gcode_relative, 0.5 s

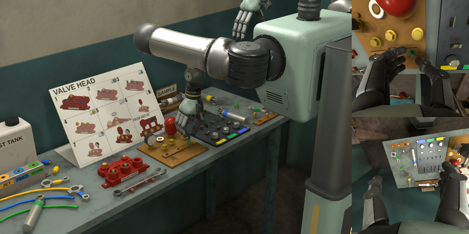R 475 -242 396, 0 0 -100, 0 100 0, 126, tips 0 -75 145, 23 74 147, 0 74 147, -23 74 147. L 479 89 58, 2 12 -99, -17 -98 -12, 21, tips 0 20 145, 23 -18 146, 0 -18 147, -23 -18 146. Base. Camera -693 1105 873, 70 -57 -43, -64 -77 -3

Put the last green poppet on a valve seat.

T2 G91 G1 X0.0 Y1.5 Z-24.8 A0.0 B0.0 C0.0 S15.8
T2 M100 (thumb) 0.0 -4.1 -0.2
T2 M100 (index) 0.0 2.4 -0.1
T2 M100 (middle) 0.0 3.5 0.1
T2 M100 (ring) 0.0 2.6 0.0
